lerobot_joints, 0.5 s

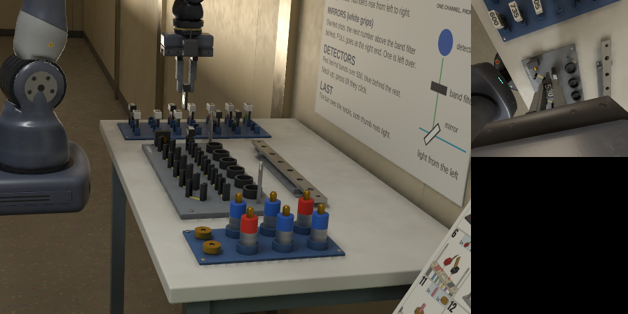R joints -15 13 101 0 65 105, 397 91 161, 1 0 -100, 100 0 1, 15. Torso joints 484. Base. Camera 37 -1519 505, 28 91 -29, 96 -27 6
{"j1.pos": -14.9, "j2.pos": 13.2, "j3.pos": 101.2, "j4.pos": 0.2, "j5.pos": 65.2, "j6.pos": 104.8, "grip.pos": 14, "t1.pos": 483.7, "forward.pos": 0.0, "left.pos": 0.0, "turn_left.pos": 0.0}

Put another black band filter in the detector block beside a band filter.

{"j1.pos": -1.5, "j2.pos": 17.0, "j3.pos": 105.1, "j4.pos": -0.3, "j5.pos": 57.4, "j6.pos": 91.8, "grip.pos": 0, "t1.pos": 483.7, "forward.pos": 0.0, "left.pos": 0.0, "turn_left.pos": 0.0}
